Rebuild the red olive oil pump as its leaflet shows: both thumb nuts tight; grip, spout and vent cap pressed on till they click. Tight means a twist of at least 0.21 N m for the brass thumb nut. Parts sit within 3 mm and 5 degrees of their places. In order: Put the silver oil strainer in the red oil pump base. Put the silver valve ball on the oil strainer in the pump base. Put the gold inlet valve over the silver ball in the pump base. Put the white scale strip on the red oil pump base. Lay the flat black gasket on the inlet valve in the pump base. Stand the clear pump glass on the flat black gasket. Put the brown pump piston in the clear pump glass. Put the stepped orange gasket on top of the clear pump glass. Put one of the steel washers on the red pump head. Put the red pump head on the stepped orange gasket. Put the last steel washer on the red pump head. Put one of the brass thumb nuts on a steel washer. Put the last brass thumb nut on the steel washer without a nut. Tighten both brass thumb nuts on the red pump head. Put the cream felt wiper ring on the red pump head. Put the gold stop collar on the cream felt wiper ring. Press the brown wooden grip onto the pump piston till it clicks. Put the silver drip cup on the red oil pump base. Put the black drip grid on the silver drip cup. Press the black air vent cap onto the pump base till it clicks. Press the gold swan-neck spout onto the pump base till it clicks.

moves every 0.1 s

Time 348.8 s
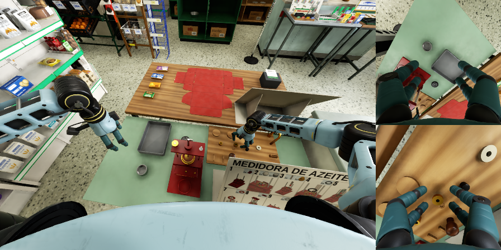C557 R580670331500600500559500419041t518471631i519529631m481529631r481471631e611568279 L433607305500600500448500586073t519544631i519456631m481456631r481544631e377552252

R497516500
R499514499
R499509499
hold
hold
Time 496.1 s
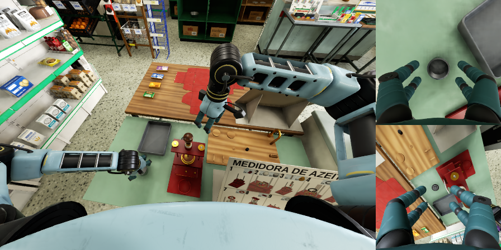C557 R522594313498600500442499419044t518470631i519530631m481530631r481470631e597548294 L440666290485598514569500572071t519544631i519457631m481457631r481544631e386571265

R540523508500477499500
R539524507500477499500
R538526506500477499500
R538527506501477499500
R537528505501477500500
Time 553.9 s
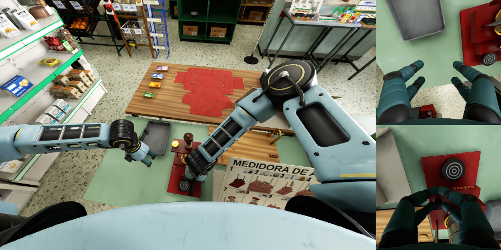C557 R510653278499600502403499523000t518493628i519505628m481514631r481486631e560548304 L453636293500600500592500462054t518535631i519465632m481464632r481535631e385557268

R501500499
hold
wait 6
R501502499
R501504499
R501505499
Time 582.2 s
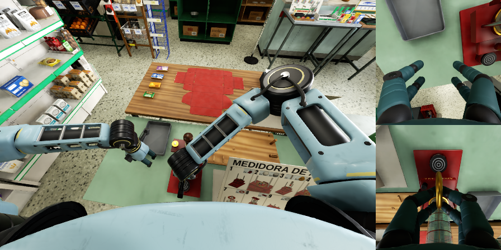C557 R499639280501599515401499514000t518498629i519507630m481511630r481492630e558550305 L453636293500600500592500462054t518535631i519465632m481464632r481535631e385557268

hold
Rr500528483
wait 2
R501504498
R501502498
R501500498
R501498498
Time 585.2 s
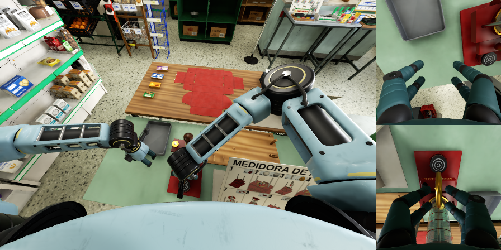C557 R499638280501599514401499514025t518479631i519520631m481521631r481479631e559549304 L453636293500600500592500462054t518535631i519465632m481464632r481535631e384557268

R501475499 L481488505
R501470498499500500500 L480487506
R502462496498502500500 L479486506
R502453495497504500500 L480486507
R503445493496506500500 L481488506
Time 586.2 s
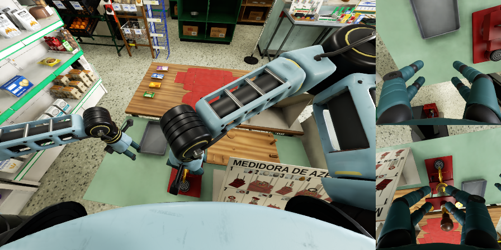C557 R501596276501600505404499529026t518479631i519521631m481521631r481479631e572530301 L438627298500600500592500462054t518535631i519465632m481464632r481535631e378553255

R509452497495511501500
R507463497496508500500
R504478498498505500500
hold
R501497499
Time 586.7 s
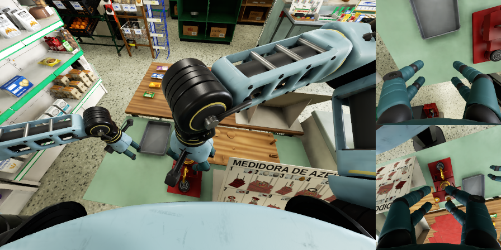C557 R503581276500600500408499540026t518479631i519521631m481521631r481479631e576526299 L438627298500600500592500462054t518535631i519465632m481464632r481535631e378553255

hold
hold
hold
hold
hold
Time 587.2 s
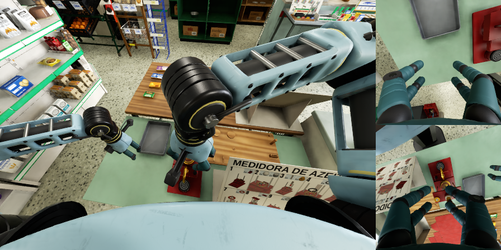C557 R504581276500600500408500540026t518479631i519521631m481521631r481479631e576526299 L438627298500600500592500462054t518535631i519465632m481464632r481535631e378553255

hold
hold
hold
hold
hold
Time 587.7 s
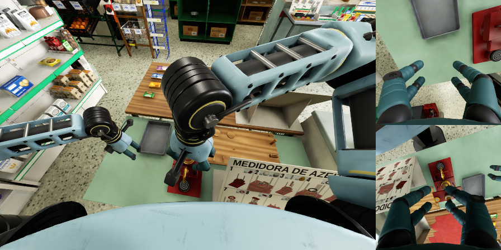C557 R504581276500600500408500540026t518479631i519521631m481521631r481479631e576526299 L438627298500600500592500462054t518535631i519465632m481464632r481535631e378553255

done
